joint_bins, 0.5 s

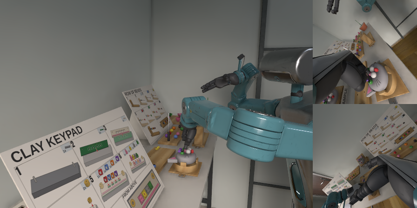R joints 96 52 -16 144 79 -86 149, 476 -127 313, 30 95 -11, 87 -32 -39, 96, tips 15 -12 123, 21 106 124, 4 106 125. L joints 132 45 -99 110 107 -44 -20, 572 73 89, 20 -8 -98, -17 98 -12, 0, tips 21 -44 81, 17 -50 125, 6 -44 74. Torso joints 62. Camera 451 916 408, 27 -95 -18, -96 -27 0

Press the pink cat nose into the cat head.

128 129 129 129 129 128 128 255 128 128 128 128 128 128 128 128 128 137 133 133 133 135 119 131 0 128 128 128 129 129 128 128 128 128 128
